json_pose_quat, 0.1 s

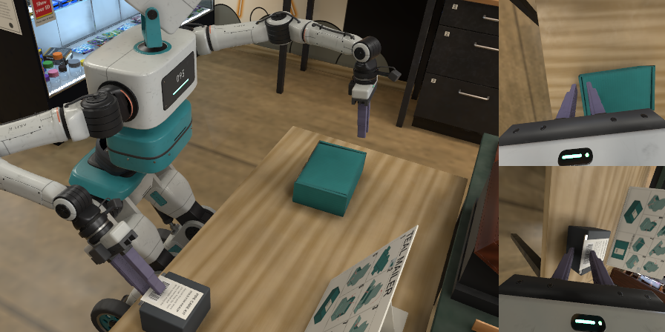R 302 -498 70, 71 -8 -70, 70 -8 71, 39. L 654 205 156, 14 -1 -99, -9 -100 0, 24. Base. Camera 699 -1099 939, -24 77 -60, 95 32 4
{"right": {"position": [0.302, -0.498, 0.070], "rotation": [0.288, 0.688, 0.615, 0.256], "gripper": 0.039}, "left": {"position": [0.654, 0.205, 0.156], "rotation": [0.002, 0.997, -0.043, 0.069], "gripper": 0.024}, "base": [0.000, 0.000, 0.000]}

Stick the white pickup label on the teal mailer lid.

{"right": {"position": [0.292, -0.497, 0.069], "rotation": [0.285, 0.690, 0.616, 0.253], "gripper": 0.038}}
